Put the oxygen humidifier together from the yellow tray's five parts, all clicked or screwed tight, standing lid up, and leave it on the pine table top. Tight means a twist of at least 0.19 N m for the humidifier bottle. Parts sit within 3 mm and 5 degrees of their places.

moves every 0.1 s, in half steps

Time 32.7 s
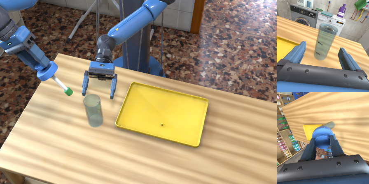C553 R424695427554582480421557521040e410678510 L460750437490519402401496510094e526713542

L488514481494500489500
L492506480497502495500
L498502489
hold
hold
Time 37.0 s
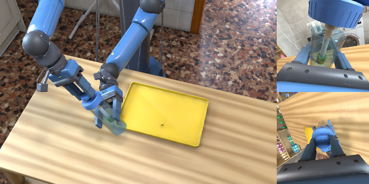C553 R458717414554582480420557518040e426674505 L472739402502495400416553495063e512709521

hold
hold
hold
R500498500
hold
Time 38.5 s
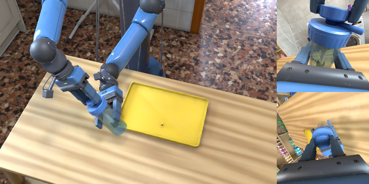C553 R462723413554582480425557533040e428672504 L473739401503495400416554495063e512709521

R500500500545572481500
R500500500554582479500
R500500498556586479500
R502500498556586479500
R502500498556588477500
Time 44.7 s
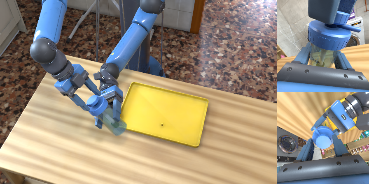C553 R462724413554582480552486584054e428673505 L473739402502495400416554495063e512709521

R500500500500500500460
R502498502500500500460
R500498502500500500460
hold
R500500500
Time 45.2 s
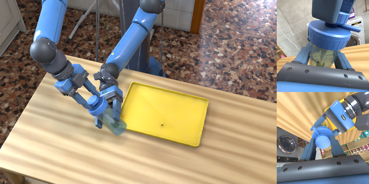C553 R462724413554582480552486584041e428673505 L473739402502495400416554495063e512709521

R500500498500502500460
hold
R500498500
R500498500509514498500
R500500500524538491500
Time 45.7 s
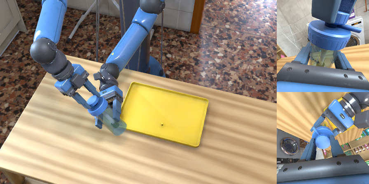C553 R462724413554582480559480578040e428672505 L473739402502495400416554495063e512709521

R500500500538560485500
R500500500547574481500
R500500500551580480500
R500500500553582481500
R500500500553582481500
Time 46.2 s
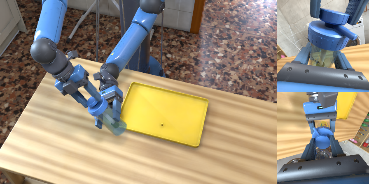C553 R462724413554582480584446504040e428672505 L472739402502495400416554495063e512709521

R500500498553582481500
R500500498553582481500
R498500500551582480500
R498500500551582480500
R498500500551584480500
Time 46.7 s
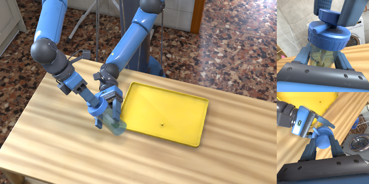C553 R462724413554582481542454422040e428672504 L472739402502495400416555495063e512709521

R500500500553584481500
R500500498551582480500
R498502498551582480500
R498502500551584480500
R498500500551584480500
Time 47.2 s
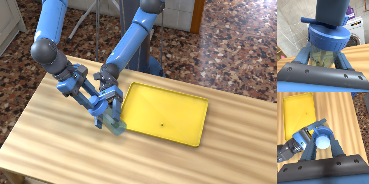C553 R462724413554582480464501407040e428672504 L472739402502494400416554495063e512709521

R498502500551582480500
R498500500549578482500
R500500500544570485500
R500502500531550488500
R500502500513524495500
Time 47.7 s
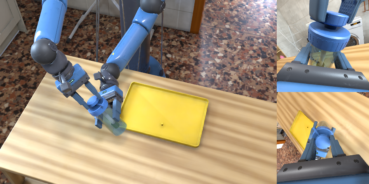C553 R462724413554582480423538448041e428672504 L472739402501496400416554497063e513709521

R498500500
hold
hold
R500500500502506500526
hold
hold
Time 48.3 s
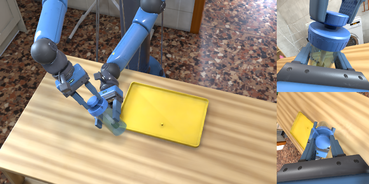C553 R462724413554582480423539449040e428673505 L472739402501496400416554497063e513710521

hold
hold
hold
hold
hold
R493488503
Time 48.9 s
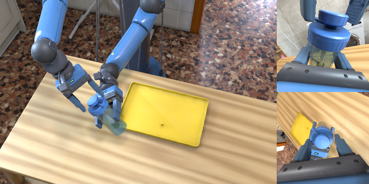C553 R462724413554582479422539451066e428673505 L473739402502495400416554495063e512709521

R482470508
R468452514 L500500498501500504500
R460438516 L502504492504500511500
R460440516 L505508485506498518500
R471456512 L506512479511498527500
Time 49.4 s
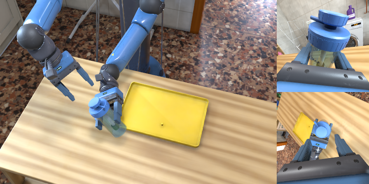C553 R453711416553582479422539451066e424676507 L473740400503498400412547496063e512709519

R482472506 L507514475511498533500
L510514473511498533500
L508514473513500533500
L507516475513500533500
L507518477512498531500
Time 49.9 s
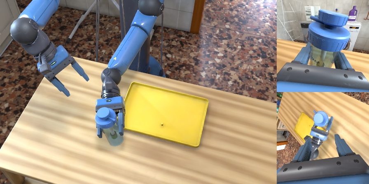C553 R451708417554582479422539451066e423676507 L475745392503511401401517499063e511707515

L506518481509498526500
L505522485508500520500
L502528490505500513500
L501528494503500507500
L500530498
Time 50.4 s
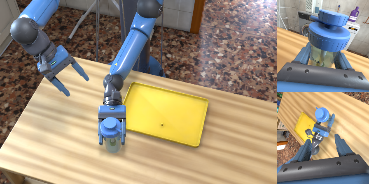C553 R451708417554582479422539451066e423676507 L476752388501517401400500499063e509705509

L500522500
L500510502
hold
hold
hold
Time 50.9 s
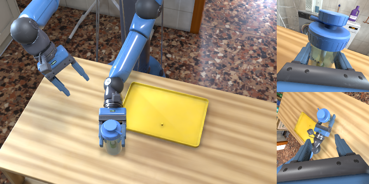C553 R451708417554582479422539451066e423676507 L476754388501517401400500499063e508704507

L500502502502500500531
hold
hold
hold
hold
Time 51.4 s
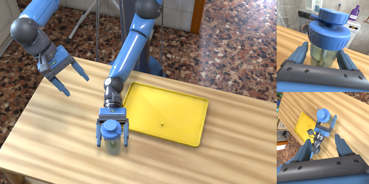C553 R451708417554582479422539451066e423676507 L476755389501517402400500499082e508704507

hold
hold
hold
L500498508
L501494525
L500492547
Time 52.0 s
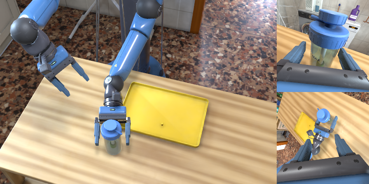C553 R451708417554582479422539451066e423676507 L476754391501518402400500499094e509705510

L500486569
L500482576
L500484569
L501488555
L500492539
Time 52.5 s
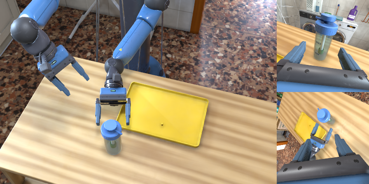C553 R451708417554582479422539451066e423676507 L476751408501518402400500499094e518712529

L500494520
L498498508
L500500502
hold
hold
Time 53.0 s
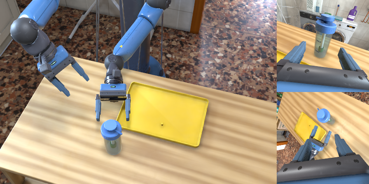C553 R451708417554582479422539451066e423676507 L476750412501518402400500499094e519712531

hold
hold
hold
hold
hold
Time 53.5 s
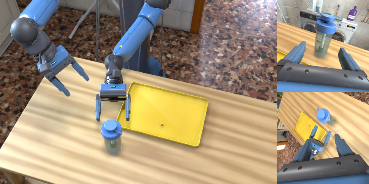C553 R451708417554582479422539451066e423676507 L476750412501518402400500499094e519712531

done
